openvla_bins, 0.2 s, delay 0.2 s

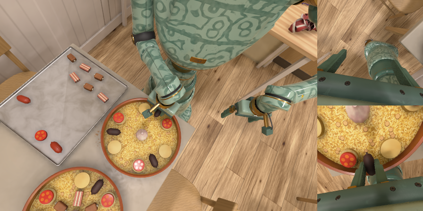R 2 24 720, -16 34 93, -81 -58 8, 21. L 324 49 714, -16 34 93, -98 -17 -11, 110. Base. Camera 1518, 15 -35 -93

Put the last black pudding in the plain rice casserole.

126 132 139 128 129 128 46 128 128 128 128 128 128 255 128 128 128
